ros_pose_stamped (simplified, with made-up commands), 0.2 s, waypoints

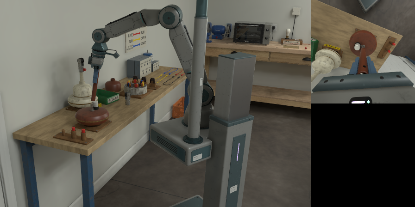R 423 382 248, 9 14 -99, -85 53 -1, 21. Base. Camera -1016 1000 667, 78 -53 -33, -56 -83 2
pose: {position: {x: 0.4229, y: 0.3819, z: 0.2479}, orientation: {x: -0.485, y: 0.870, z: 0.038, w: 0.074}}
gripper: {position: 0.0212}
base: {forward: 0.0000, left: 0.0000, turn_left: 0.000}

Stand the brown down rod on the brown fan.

pose: {position: {x: 0.4233, y: 0.3818, z: 0.2435}, orientation: {x: -0.484, y: 0.871, z: 0.040, w: 0.074}}
gripper: {position: 0.0000}
